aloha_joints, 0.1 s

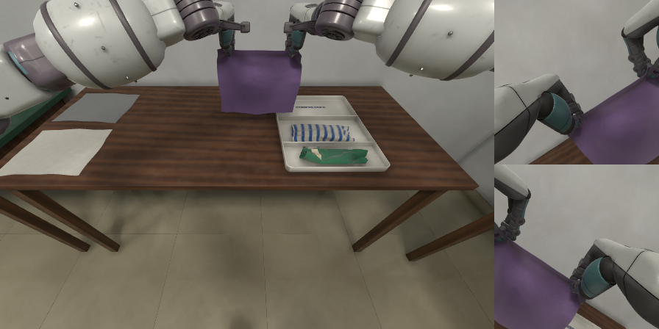R joints 128 47 -90 104 35 -56 70, 911 -139 1112, 51 6 -86, 85 9 51, 0, tips 21 46 153, 30 61 154, 6 59 154. L joints 117 38 -76 103 30 -67 66, 908 61 1115, 52 -5 -86, -85 9 -52, 0, tips 22 -47 153, 30 -63 155, 6 -59 153. Torso joints 373. Base. Head 0 49. Camera 234 0 1320, 66 0 -75, 0 -100 0
[2.048, 0.667, -1.324, 1.806, 0.516, -1.167, 1.144, 0.00, 0.022, -0.047, 0.153, 0.030, -0.063, 0.155, 0.006, -0.059, 0.153, 2.237, 0.820, -1.578, 1.820, 0.609, -0.975, 1.229, 0.00, 0.021, 0.046, 0.153, 0.030, 0.061, 0.154, 0.006, 0.059, 0.154, 0.373, 0.000, 0.000, 0.000, 0.003, 0.849]

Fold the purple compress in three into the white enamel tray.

[2.057, 0.606, -1.330, 1.739, 0.515, -1.165, 1.138, 0.00, 0.023, -0.061, 0.148, 0.029, -0.051, 0.150, 0.006, -0.055, 0.152, 2.241, 0.835, -1.585, 1.772, 0.633, -0.919, 1.188, 0.00, 0.023, 0.059, 0.149, 0.029, 0.052, 0.151, 0.006, 0.056, 0.152, 0.374, 0.000, 0.000, 0.000, 0.004, 0.848]
